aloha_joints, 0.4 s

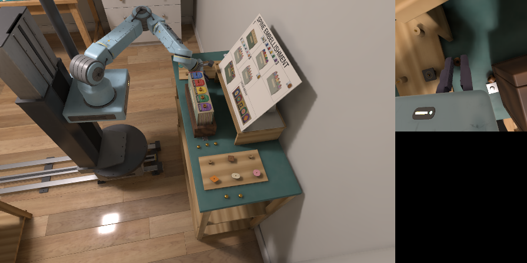R joints -58 82 -86 119 -38 -74 -47, 620 50 838, 64 -5 -76, -8 -100 0, 14. Torso joints 457. Base. Camera 459 -832 1670, 8 55 -83, 99 -9 4
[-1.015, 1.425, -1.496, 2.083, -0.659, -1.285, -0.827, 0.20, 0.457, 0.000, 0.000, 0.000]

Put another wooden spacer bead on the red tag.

[-1.005, 1.286, -1.644, 2.088, -0.835, -1.360, -0.785, 0.13, 0.457, 0.000, 0.000, 0.000]
